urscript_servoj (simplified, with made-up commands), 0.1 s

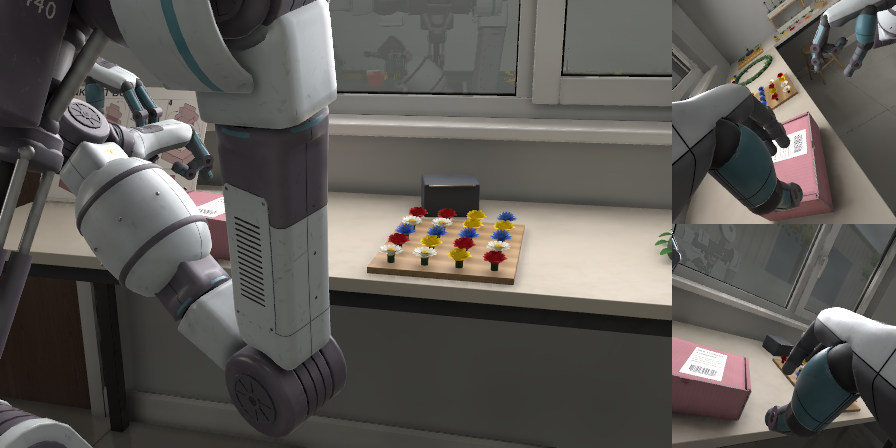R joints 39 -1 -77 129 -67 -109 62, 429 163 919, 58 -1 -82, 77 -33 55, 31, tips 21 23 154, 22 93 155, 9 54 93. L joints 78 88 -58 110 130 -62 -72, 550 404 963, 3 -17 -98, -17 97 -17, 50, tips 21 -23 153, 30 -94 155, 6 -93 154. Torso joints 433. Base. Camera -542 -617 1199, 85 45 -28, 46 -89 -2
right: servoj([0.6786, -0.0167, -1.3413, 2.2484, -1.1671, -1.8995, 1.0871])
right: rq_move(190)
right: set_thumb([0.021, 0.023, 0.154])
right: set_index([0.022, 0.093, 0.155])
right: set_middle([0.009, 0.054, 0.093])
left: servoj([1.3550, 1.5277, -1.0078, 1.9143, 2.2753, -1.0862, -1.2582])
left: rq_move(149)
left: set_thumb([0.021, -0.023, 0.153])
left: set_index([0.030, -0.094, 0.155])
left: set_middle([0.006, -0.093, 0.154])
set_torso([0.433])
set_base([0.000, 0.000, 0.0000])

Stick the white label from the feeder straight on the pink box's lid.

halt
